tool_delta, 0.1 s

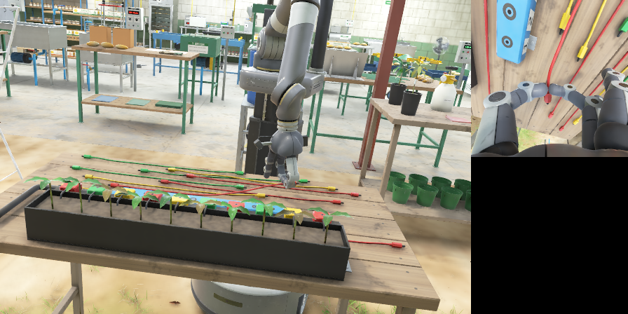R 198 493 1150, 9 99 -4, -21 6 98, 0, tips 0 -15 158, 30 104 172, 0 8 160, -30 103 172. Base. Camera 572, 3 34 94, 100 -9 0

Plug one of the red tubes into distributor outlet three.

R506498485509499483499t500505498i500501499m500493496r500501499 B500500500
